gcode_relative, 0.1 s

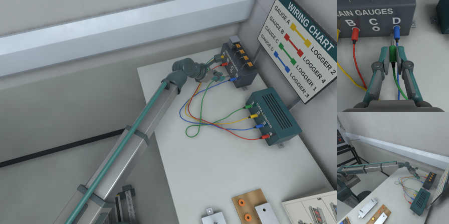R 637 -804 77, 1 -81 -58, -100 0 -2, 12. Base. Camera 159 -438 804, 45 -10 -89, -28 -96 -4

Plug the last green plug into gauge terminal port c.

G91 G1 X5.8 Y-4.7 Z-5.5 A0.1 B0.4 C-0.7 S0.0
